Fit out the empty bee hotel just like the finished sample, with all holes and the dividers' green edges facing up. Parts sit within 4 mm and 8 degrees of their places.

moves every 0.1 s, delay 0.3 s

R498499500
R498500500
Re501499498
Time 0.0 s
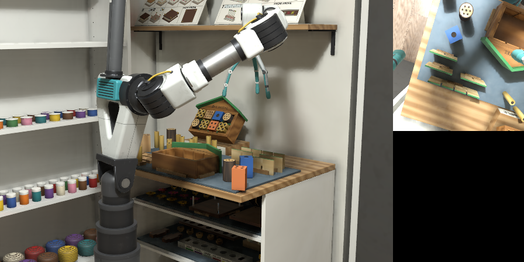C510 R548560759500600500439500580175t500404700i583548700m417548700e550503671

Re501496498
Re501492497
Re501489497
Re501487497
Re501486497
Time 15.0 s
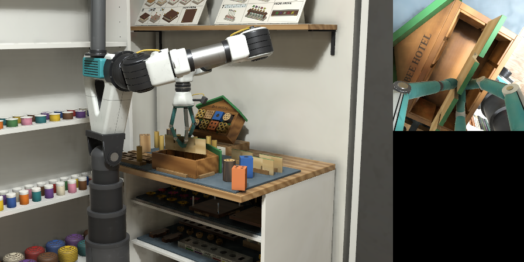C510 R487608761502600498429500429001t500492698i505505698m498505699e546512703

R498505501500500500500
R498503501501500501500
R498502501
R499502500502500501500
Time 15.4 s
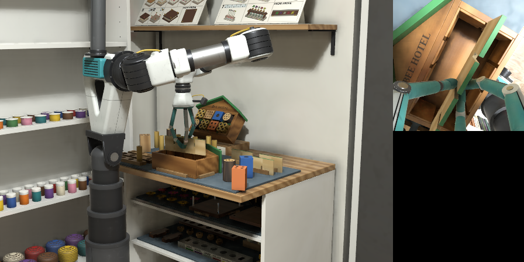C510 R486610761502600497429499430001t500492698i505505698m498505699e546513704

R499503500502500501500
R499503499502500502500
R499502499
R499501500
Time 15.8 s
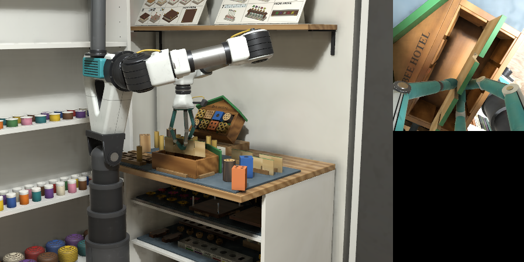C510 R486611762501600499429500430001t500492698i505505698m498505699e546515702

hold
hold
hold
hold
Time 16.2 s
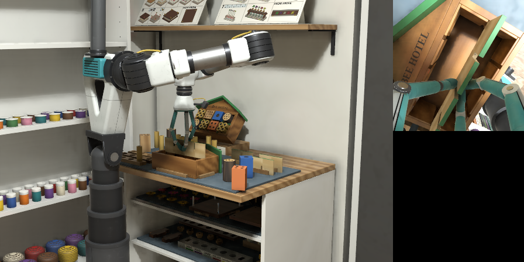C510 R486612761499600500429499430001t500492698i505505698m498505699e546516700

R498503500
R498509500
R499517500
R500522500500500499500
R499524499
R499523499e501512504
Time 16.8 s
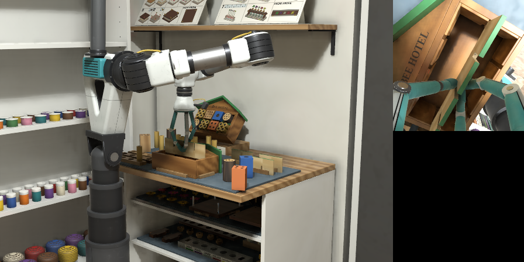C510 R486614762499600500429499430001t500492698i505505698m498505699e547517701

R499519500
R499515500t500520492i477485488m523484487
R499510500t500507498i492495497m508494497
Rt500499500i501500500m499500500
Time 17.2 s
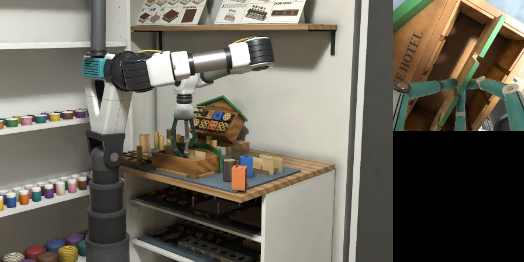C510 R487621761499600500429500430001t500492698i505505698m498505699e547521703

R498502500t500499500i501501500m499501500
Rt500499499i501501499m499501499
Rt500499499i501501499m499501499
Rt500495500i505502500m494502500
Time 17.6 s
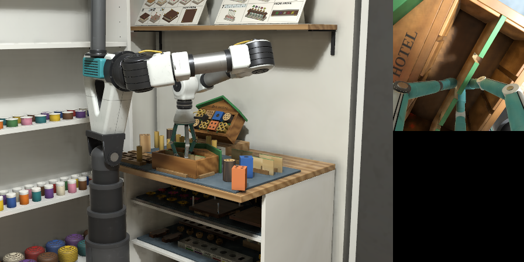C510 R487625761499600500429500430005t500490699i506506699m496506700e547523704

Rt500491501i507502501m490503500
Rt500493501m491502500
Rt500498501i504501501
hold
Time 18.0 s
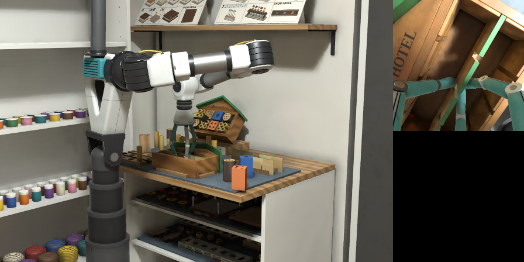C510 R487625761499600500429500430012t500487698i510508698m492508699e547523704

Rt500501500m499499500
R498498500i501500500
R497495499
R497489499
R498481499
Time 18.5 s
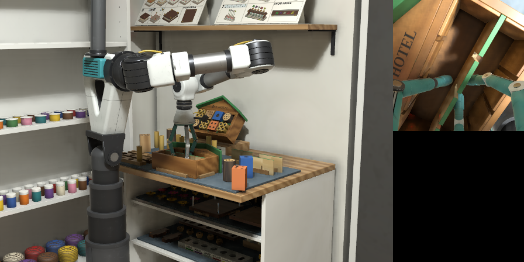C510 R487625761499600500429500430022t500483699i515509700m485509699e547523704

R498465500
R501452501e496472482
R514447505
R530451510500499500500t500497500i503501500m497502500
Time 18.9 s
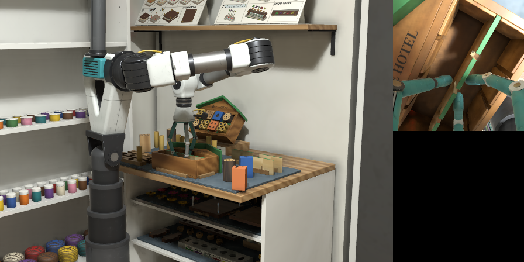C510 R486620761500600500429500430023t500482699i515509699m485509699e547520703

R548466515t500495500i504502500m496502500
R561480519
R568491521500499500500
R571496521e500508483
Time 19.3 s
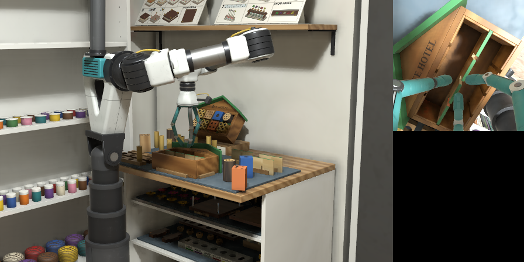C510 R494605763500600500429500429028t500480699i518510700m482510699e546513694

R572498522500499499500e500506491
R572499521500499499500e501507495
R573499522e501506501
R571501522500498499500
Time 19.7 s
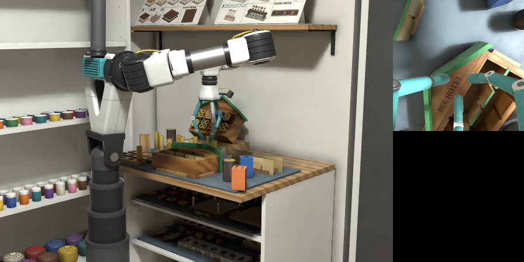C510 R516603770499600500430499429032t500478699i519511700m481511699e546515688

R564512519
R553522516
R536528511
R519526506
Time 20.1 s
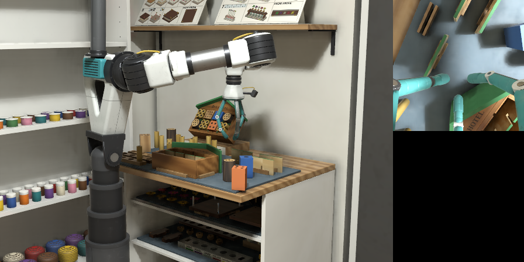C510 R538604777499600500431499427032t500478699i519511700m481511699e547517690

R507517503
hold
hold
R499500500500500499500
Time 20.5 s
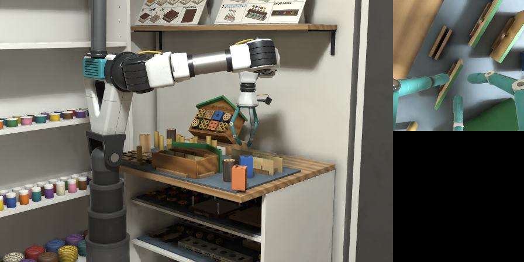C510 R548612780499600500432499427032t500478699i519511700m481511699e548522693

hold
hold
R498505502
R498512503
R498518503
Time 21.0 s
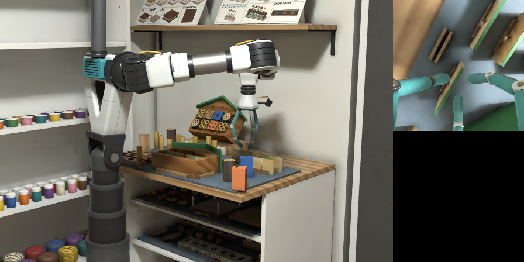C510 R548613780500600500432500427032t500478699i519511700m481511699e548522693

R499519502t500503500i498499500m502499500
R499514501t500505500i496497500m504498500
R498508501i496497500
Rt500505500i496497500m504498500
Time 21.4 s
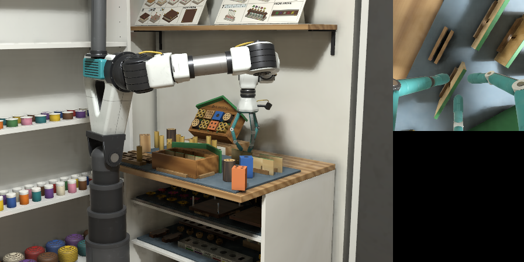C510 R548618781500600500432500427031t500478699i519511700m481511699e548524695

Rt500505500i495498500m504498500
Rt500505500i495498500m504498500
Rt500505500i495498500m504498500
Rt500505500i496497500m504498500
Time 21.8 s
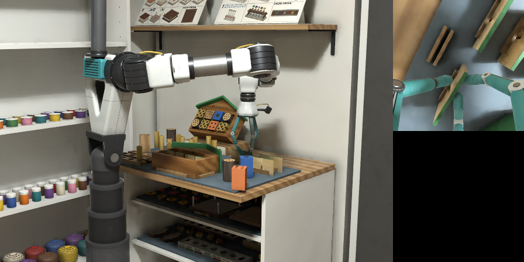C510 R548620781500600500432500427018t500485699i514507700m486508699e548525695

Rt500505500i496497500m504498500
Rt500499500i500499500m504497500
Rt500499500m504497500
Rm504497500
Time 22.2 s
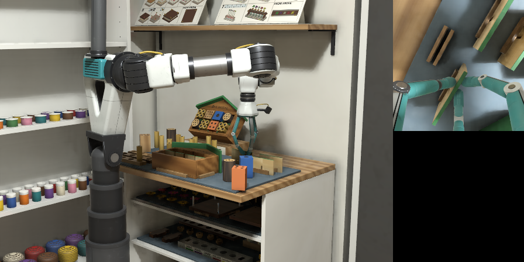C510 R548620781500600500432500427009t500490700i509506700m490506700e548525695

Rm505497500
Rt500502499i498499499m502498499
Rt500511496i487493495m512492494
Rt500520492i476486489m522486488
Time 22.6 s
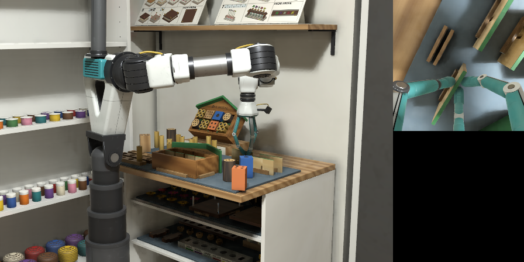C510 R548620781500600500432500427008t500488700i509505700m494505700e548525695

Rt500526489i472483485m529482483
R499498500i473483485m528482484
R499492500
R498483500501499500500
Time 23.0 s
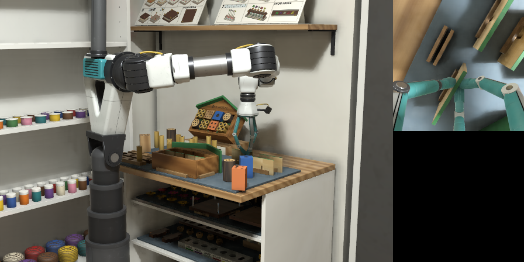C510 R548620781500600500432500427001t500490699i505504698m497504699e548525695

R497471500501494500500
R496462500500488500500e498485493
R492458499500482500500e497481495
R487457499499477501500
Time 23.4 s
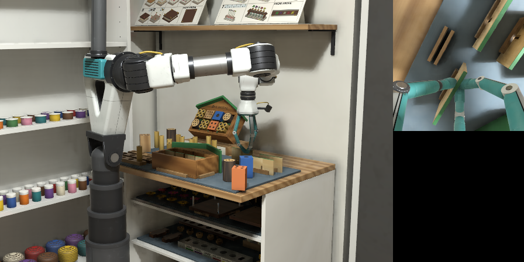C510 R548616781500600500433500426001t500491698i505504698m497504699e548524694

R478460498499475501500
R471464498499474501500
R463472497499474501500
R458478497500474501500
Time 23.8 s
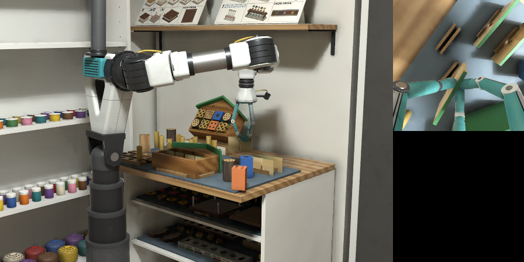C510 R545603781499600500450500413001t500491698i505504698m497504699e547518693

R455486497500473501500
R454491497500473501500
R453495497499473502500
R452497497499474502500
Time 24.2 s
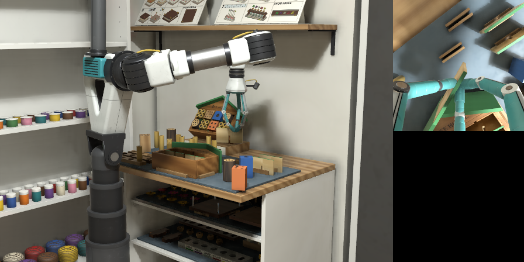C510 R533596780499600500477499403001t500491698i505504698m497504699e546515693

R452499497499474502500e500497508
R452499497500474501500
R452499497500473501500
R452499497500473501500
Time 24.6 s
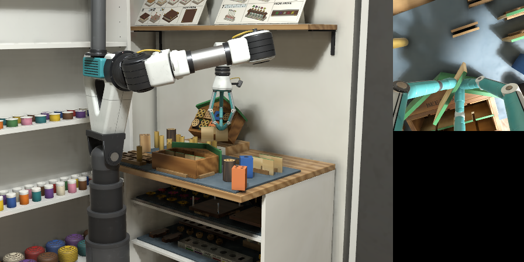C510 R518595778498600498506498400001t500491698i505504698m497504699e546514696

R452499497499473502500
R452500497499474502500
R452501496499474502500
R452503496500474501500
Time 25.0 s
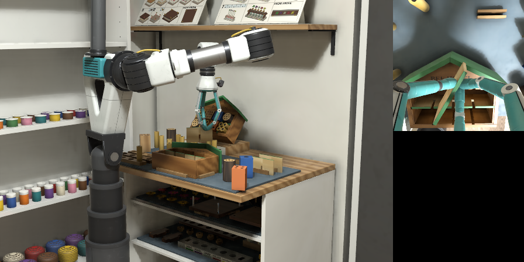C510 R504595777497600497535499406001t500491698i505504698m497504699e546513701

R455507497500475501500e498501523
R460511497500476502500
R471514498500481502500
R482514499500487501500
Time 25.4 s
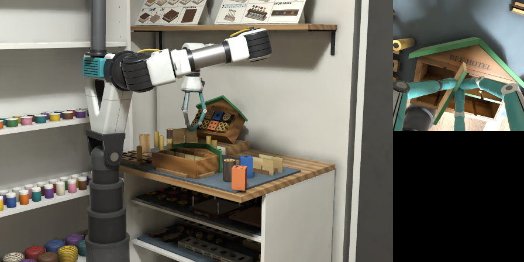C510 R489596776497600496560499420001t500491698i505504698m497504699e545513709

R491510499
R496505500500497500500
hold
hold
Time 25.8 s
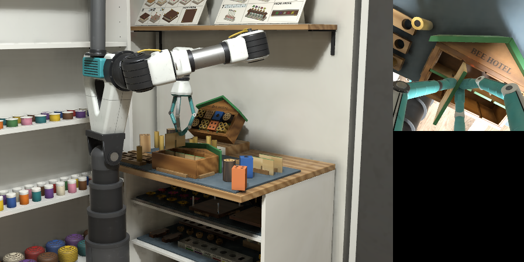C510 R482600775497600496572499431001t500491698i505504698m497504699e544515715

hold
R499500501500501501500
R500501501499502502500
R501501501498502503500
R502502501498502503500
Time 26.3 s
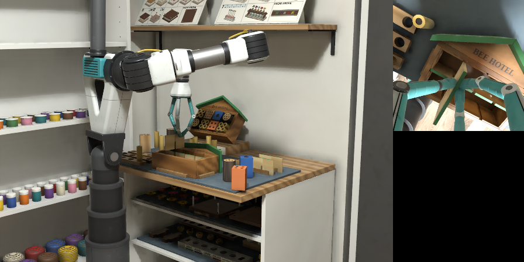C510 R482601775496600495573499432001t500491698i505504698m497504699e544515715

hold
hold
hold
hold
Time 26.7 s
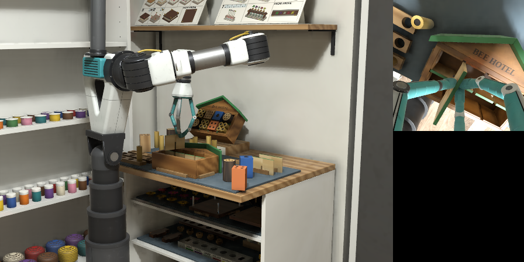C510 R483602775493600494572500430001t500491698i505504698m497504699e545517714

R498500501
R498501501500501500500
R498503501
R498505500
R498505500
R499504500
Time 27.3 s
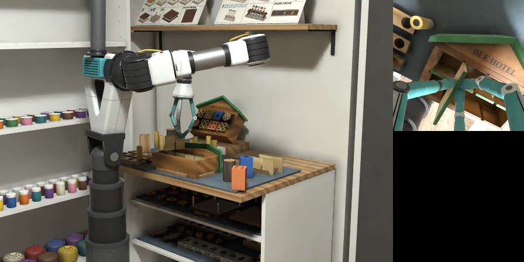C510 R483602776493600494571501430001t500491698i505504698m497504699e545518714

R499502500501500499500
R498501500503500498500
R496501499504500497500
R496502498504500496500
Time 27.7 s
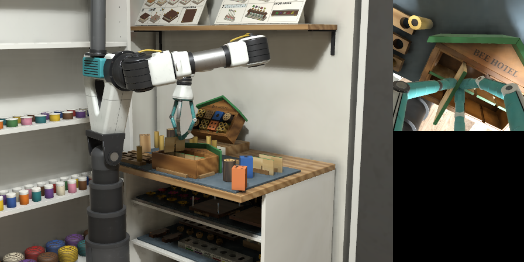C510 R483604775493600494571501430001t500491698i505504698m497504699e545519714

R496502498
hold
hold
hold
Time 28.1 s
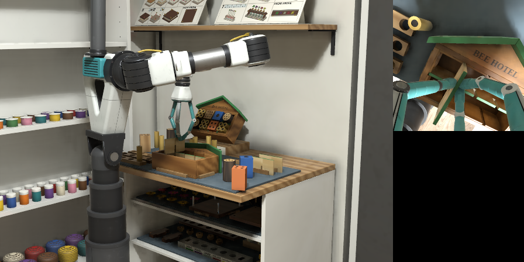C510 R482605775496600498571501429001t500491698i505504698m497504699e545518714

hold
R498501500
R498504500
R498506500
R499507500
R499507500
